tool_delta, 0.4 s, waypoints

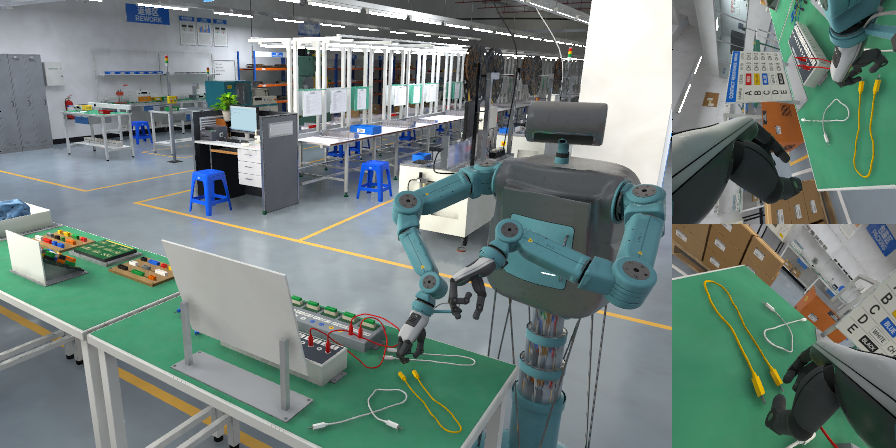R 215 795 1329, 0 100 1, -74 0 -67, 11, tips 17 29 107, 18 65 108, 6 43 74. L 317 568 1164, -5 82 -57, 100 0 -8, 15, tips 15 -26 124, 16 -68 125, 7 -44 74. Base. Camera 832, 0 28 96, 100 -1 0

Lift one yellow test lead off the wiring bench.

R516497528500500541501t500499500i500500500m500501500 L500500500500500500499t500500501i500500500m500500500 B500500500
